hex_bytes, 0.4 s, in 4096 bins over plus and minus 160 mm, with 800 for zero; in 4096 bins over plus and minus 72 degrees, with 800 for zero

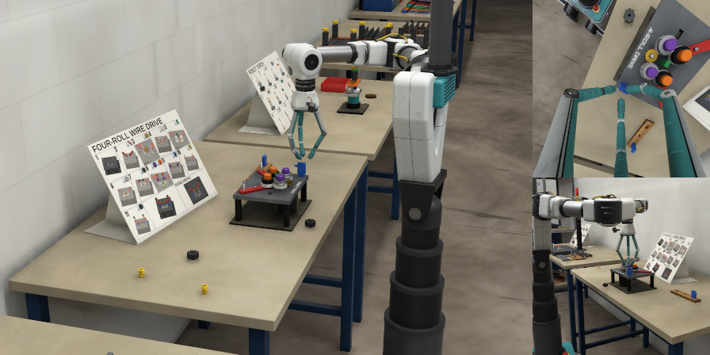R 110 765 2248, 0 100 1, -95 0 32, 23, tips 0 -18 200, 15 9 199, -15 9 200. Base. Camera 927, 0 35 94, 100 1 0

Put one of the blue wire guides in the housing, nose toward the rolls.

7FF7FA8568018007F2DEC800800800800800800800800800800800800
